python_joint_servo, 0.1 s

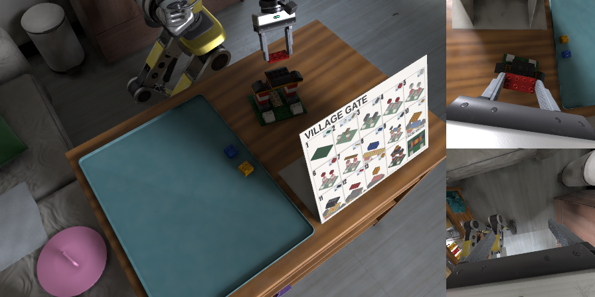R joints 43 98 -22 128 -73 102 -144, 280 -370 888, 0 0 -100, 0 -100 0, 110. L joints 159 32 24 124 69 81 -114, -128 496 966, 14 48 -87, 96 -28 0, 63. Torso joints 239. Base. Camera 410 1064 1735, -25 -44 -86, -83 56 -4
right.servo_j([0.745, 1.702, -0.392, 2.232, -1.270, 1.788, -2.519])
right.gripper.move(0.110)
left.servo_j([2.777, 0.561, 0.416, 2.165, 1.197, 1.415, -1.993])
left.gripper.move(0.063)
torso.move(0.239)
base.move(0.000, 0.000, 0.000)

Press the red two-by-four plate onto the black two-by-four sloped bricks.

right.servo_j([0.746, 1.704, -0.393, 2.233, -1.268, 1.787, -2.519])
left.servo_j([2.777, 0.562, 0.416, 2.164, 1.197, 1.414, -1.994])
left.gripper.move(0.053)
base.move(0.002, 0.000, 0.000)
